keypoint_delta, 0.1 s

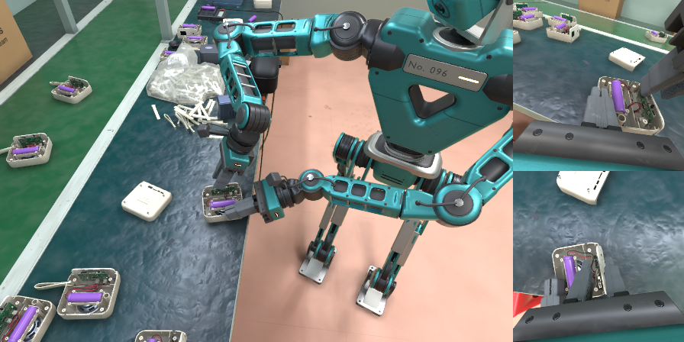R -81 642 570, -40 91 -6, -17 0 99, 23. L -47 669 489, -93 33 -16, -16 0 99, 2. Camera 1464, 2 73 69, 100 -2 0

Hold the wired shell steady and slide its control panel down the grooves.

R500508501 L500500500501500495499500504
